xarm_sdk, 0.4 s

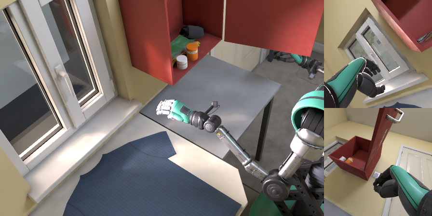R 436 -341 968, 86 47 -21, 19 8 98, 0, tips 14 43 124, 21 52 126, 4 51 125, -12 51 122, -28 53 109. L 574 381 1099, 75 16 -64, -62 -13 -77, 40, tips 15 -20 124, 21 -74 125, 4 -74 125, -12 -74 121, -27 -77 109. Base. Camera -114 1062 2169, 49 -47 -73, -76 -64 -9
right.set_servo_cartesian([435.5, -341.1, 968.2, 102.1, -1.2, 118.5])
right.set_gripper_position(0)
right.move_thumb(14.4, 42.8, 123.5)
right.move_index(21.5, 52.3, 125.9)
right.move_middle(3.6, 50.6, 124.9)
right.move_ring(-12.1, 51.4, 121.7)
right.move_little(-27.7, 53.1, 109.0)
left.set_servo_cartesian([574.0, 381.3, 1099.2, -129.7, -0.2, -78.2])
left.set_gripper_position(351)
left.move_thumb(14.7, -19.6, 124.2)
left.move_index(21.1, -74.1, 125.4)
left.move_middle(3.9, -74.3, 125.3)
left.move_ring(-12.4, -74.4, 121.3)
left.move_little(-27.0, -76.7, 109.4)
base.move(0.0, 0.0, 0.0)

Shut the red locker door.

right.set_servo_cartesian([439.7, -326.6, 1019.0, 96.5, -0.8, 122.3])
right.move_thumb(14.6, 45.8, 122.5)
right.move_index(21.4, 49.0, 124.8)
right.move_middle(3.7, 50.9, 124.6)
right.move_ring(-12.1, 51.3, 121.7)
right.move_little(-27.5, 53.6, 109.0)
left.set_servo_cartesian([574.0, 381.1, 1099.2, -129.7, -0.1, -78.2])
left.set_gripper_position(353)
left.move_thumb(14.8, -19.4, 124.2)
left.move_middle(4.0, -74.9, 125.2)
left.move_little(-27.1, -76.1, 109.4)
